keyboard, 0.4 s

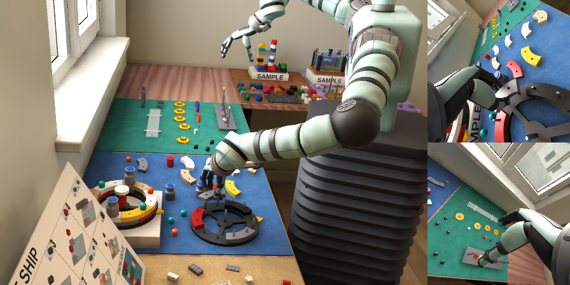R 111 373 1479, 0 100 0, -96 0 26, 81, tips 13 -10 103, 18 89 104, 3 90 105. L 46 620 992, -2 100 0, 49 1 -87, 20, tips 13 -22 104, 17 -55 105, 3 -55 105. Base. Camera 1428, 3 43 90, 100 -8 0

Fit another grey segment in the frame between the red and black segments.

L> a1 f7 e1 x15
